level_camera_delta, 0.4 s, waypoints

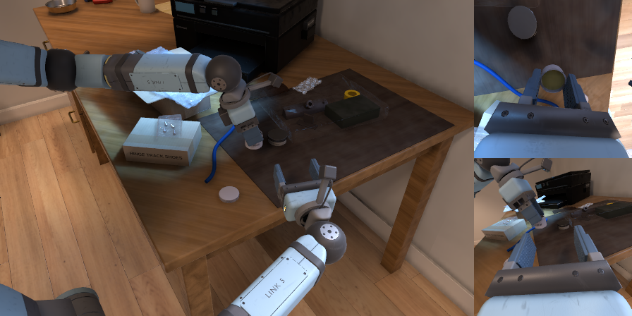R 107 535 606, -19 -14 97, 98 0 19, 68. L 19 535 749, 34 94 7, 19 0 -98, 41. Camera 627, -2 63 77, 100 3 0

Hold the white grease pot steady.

R492501549500500500493 L554465464500500500495
